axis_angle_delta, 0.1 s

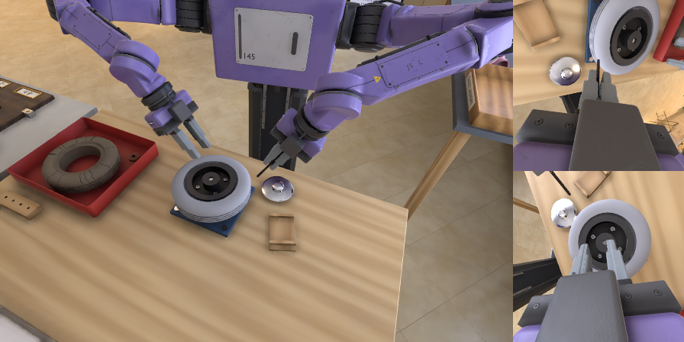R 444 -103 191, 9 54 -84, 92 -38 -14, 26. L 438 67 185, -4 -49 -87, -23 -84 48, 8. Base. Camera 888 120 637, -67 -13 -73, -21 98 2

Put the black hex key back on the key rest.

right position: 0.2 7.9 0.6; rotation: 0.38 -0.34 0.86 18.6
left position: -0.2 1.8 -0.2; rotation: -0.66 0.25 0.71 21.9; gripper: 0.0
base: 0.0 0.0 0.0
